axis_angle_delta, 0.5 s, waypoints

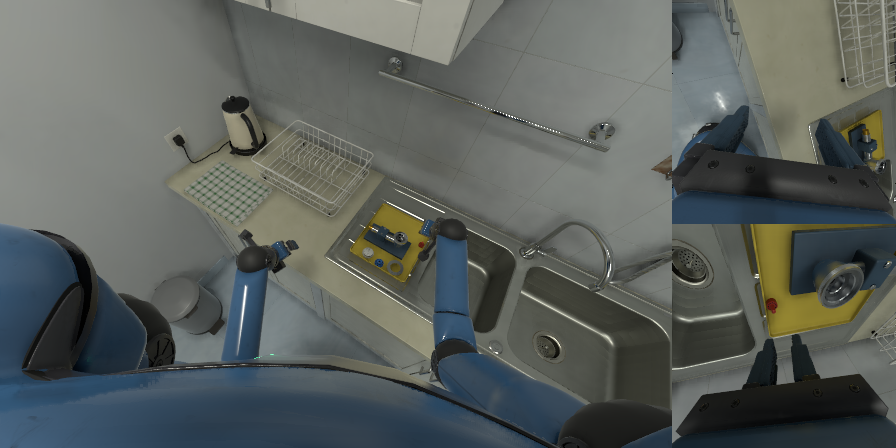R 622 -214 961, 51 2 -86, 23 96 15, 24. L 435 257 983, 51 0 -86, 60 -72 35, 94. Base. Camera 98 13 1757, 53 10 -84, 19 -98 0

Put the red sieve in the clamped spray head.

right position: 0.4 0.1 -1.4; rotation: -0.57 -0.11 0.82 16.4
left position: 0.0 0.0 0.0
base: 0.0 0.0 0.0
